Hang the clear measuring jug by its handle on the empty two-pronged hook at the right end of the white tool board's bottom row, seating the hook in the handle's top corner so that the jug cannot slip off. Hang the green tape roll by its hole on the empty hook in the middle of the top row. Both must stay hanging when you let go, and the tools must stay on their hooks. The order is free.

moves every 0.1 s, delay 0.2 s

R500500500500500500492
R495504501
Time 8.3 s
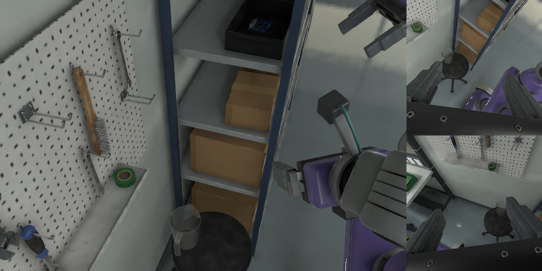C545 R581602425422559479476503597094e682593394 L541602339492565575598490518094e614591278

R487510502500499500500
R477518503500499501500
R468525503501500502500
R462529503502501502500
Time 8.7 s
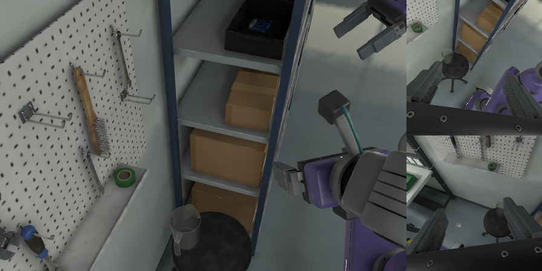C545 R577605425422559478475503597086e681592395 L542602339492565575598490518094e614591278

R460529502503501503500
R459529500503502503500
R459528499503503504500
R460528499504505504500
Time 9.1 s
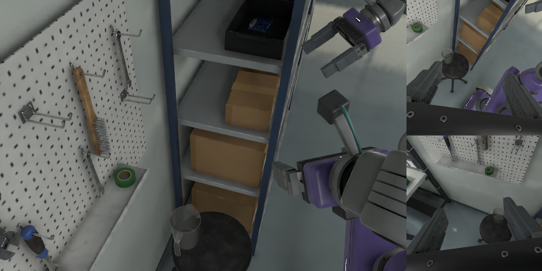C545 R561617426420557481476499597086e675588401 L541602339492565575598490518094e614591278

R460527498504505505500
R460526497504506505500
R460526496504506504500
R460525496504507504500
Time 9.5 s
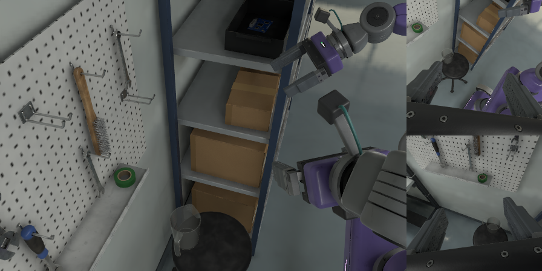C545 R543629425416553489482493598086e665584411 L541602339492565575598490518094e614591278

R460525495504507505500
R460525494504507505500
R460525494503506504500
R460524495502507503500
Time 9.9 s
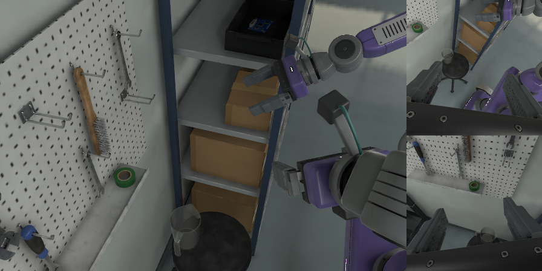C545 R526640423412548500492486599086e648581423 L541602339492565575598490518094e614591278

R459525494502507503500e440523542
R460527494501506502500e438529536
R460528495500506502500
R459528494500505501500
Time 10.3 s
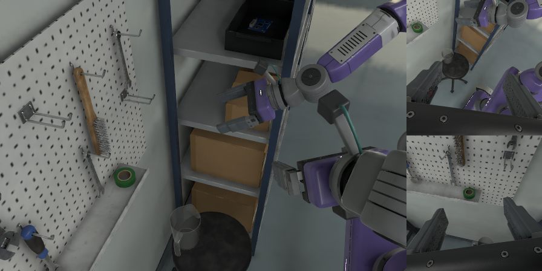C545 R509652421411545510503483598086e624587439 L541602339492565575598490518094e614591278

R459529494499505500500
R459530495498504498500
R459532497497502497500
R459533499495501496500
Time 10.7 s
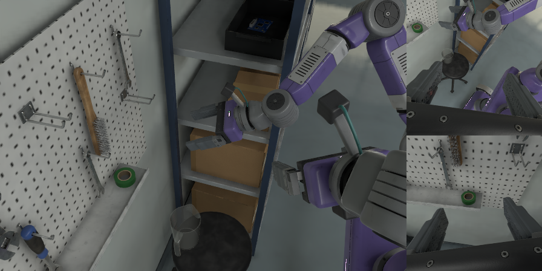C545 R492664419412545516510484598086e600601447 L541602339492565575598490518094e614591278

R460533499493500494500
R461534500492498493500
R462534501491497493500
R462532501493498494500
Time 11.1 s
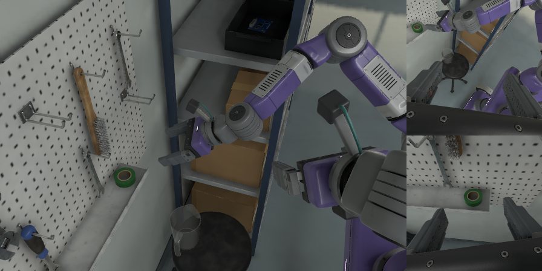C545 R474678418416553513510491599086e583614446 L541602339492565575598490518094e614591278

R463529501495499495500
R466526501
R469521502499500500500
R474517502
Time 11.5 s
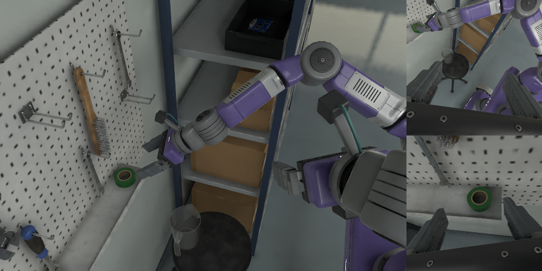C545 R459692418422562506507499600086e571627441 L541602339492565575598490518094e614591278

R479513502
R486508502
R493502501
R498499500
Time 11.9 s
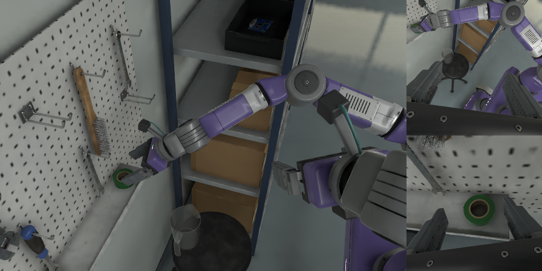C545 R448699419422562506507500600086e564639435 L541602339492565575598490518094e614591278

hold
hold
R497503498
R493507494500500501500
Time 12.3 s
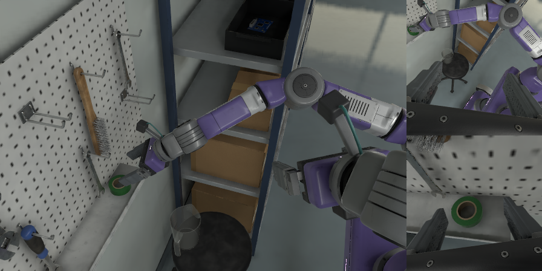C545 R448699419421561506507500600086e563641434 L541602339492565575598490518094e614591278

R490512490500499501500
R487515490500499502500
R488517493500499502500
R490516497
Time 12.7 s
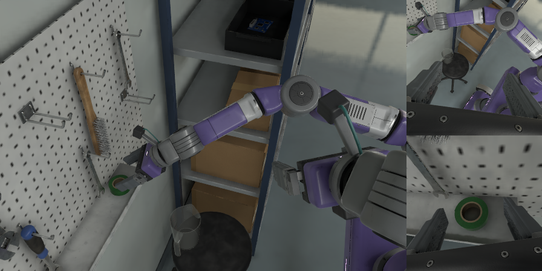C545 R444703416421561505506500600086e561645431 L541602339492565575598490518094e614591278

R492514500
R494511500500500500500
R496507500
hold
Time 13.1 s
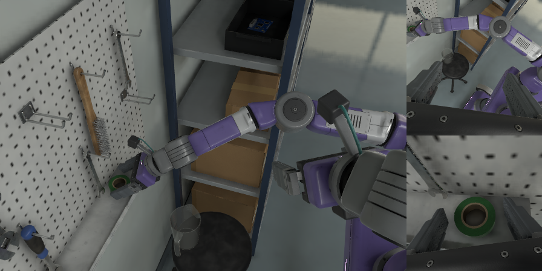C545 R440710415420560504506500600086e558654426 L541602339492565575598490518094e614591278

hold
R500500500500500500460
R500500500500500500460
R500500500500500500460
hold
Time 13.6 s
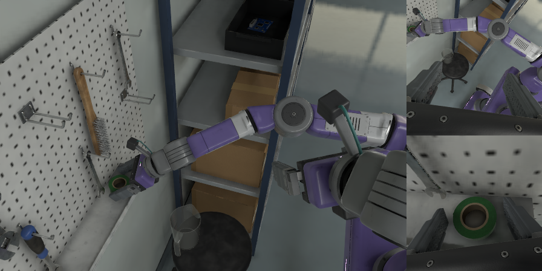C545 R439711415420560504505500600086e558656425 L541602339492565575598490518094e614591278

R500500500500500500460
R500500500500500500460
R500500500500500500490
R500500500500500500490
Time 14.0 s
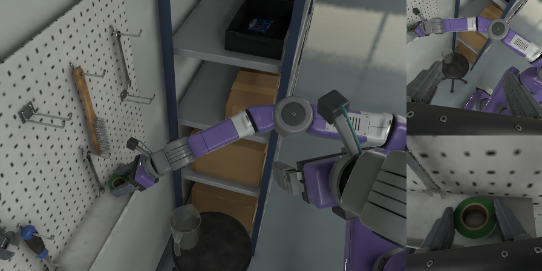C545 R439711415420560504505500600059e558656425 L541602339492565575598490518094e614591278

R500500500500500500490
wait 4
R501490500
R503480499
R506471497
R510467494
R519467485501499502500
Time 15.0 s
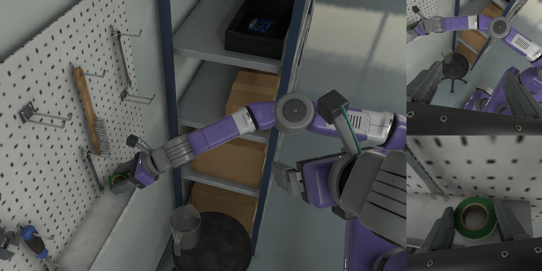C545 R440707415420559504505500600059e558653426 L541602339493565575598490518094e614591278

R529470477502499503500e515456513
R535473471502499504500e518460513
R535472470503498506500
R530468470504497508500
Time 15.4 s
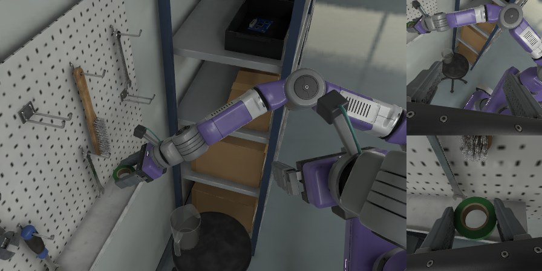C545 R448693409418557505505498600059e563636431 L541602339493565575598490518094e614591278

R523462471505497510500
R512455474506496513500
R503451477507495515500
R498450480508495517500
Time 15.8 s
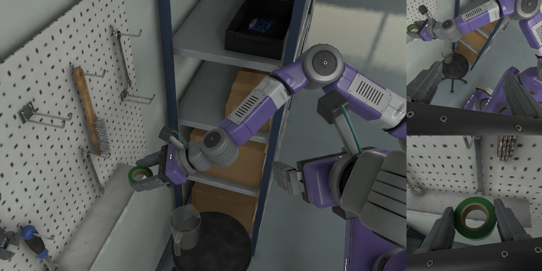C545 R461679396412547505502493600059e569623433 L541602339493565575598490518094e614591278

R495451482508496517500
R494450483508496517500
R495450482508495517500
R495451482508495517500
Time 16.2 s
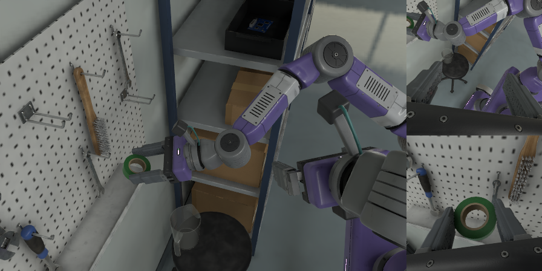C545 R461658387403524502498482598059e572618431 L541602339493565575598490518094e614591278

R495451483508495516500
R496450482508495516500
R496450482508495517500
R496451482508495517500
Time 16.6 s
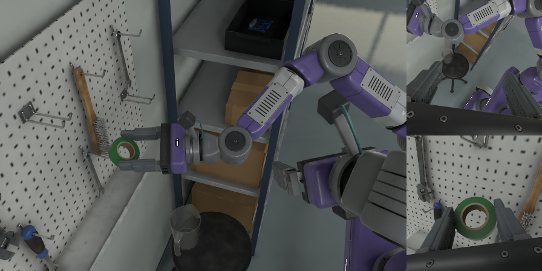C545 R459637380400500497497469595059e572616428 L541602339492565575598490518094e614591278

R495453483508496515500
R490460488506497511500
R485468492503498507500
R483477497501499504500
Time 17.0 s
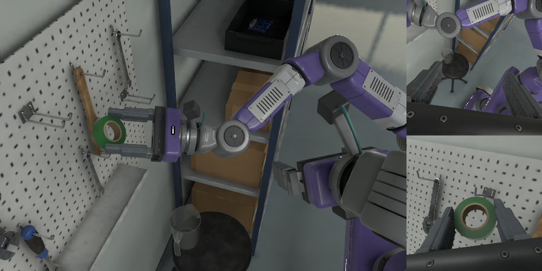C545 R457615372403477489499457590059e571615425 L541602339492565575598490518094e614591278

R485484499
R491493500
hold
hold
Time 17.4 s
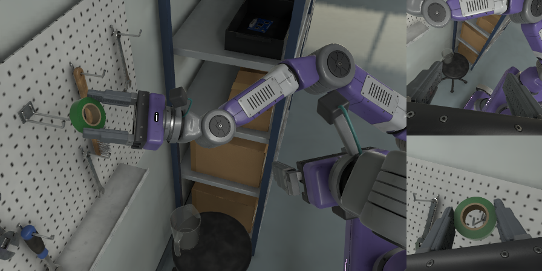C545 R450604370405471486501455589059e568617419 L541602339492565575598490518094e614591278

hold
R493502503
R486505504
R483507504501499500500
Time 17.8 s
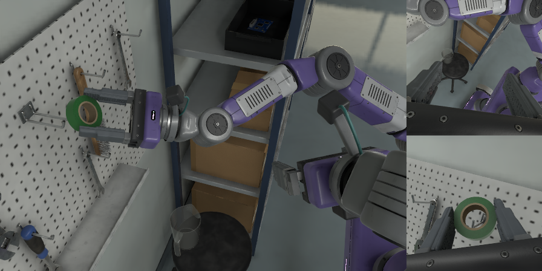C545 R450604370405471486501455589059e568618419 L541602339492565575598490518094e614591278

R485507504
R488507504500500500500
R492508503
R493508502
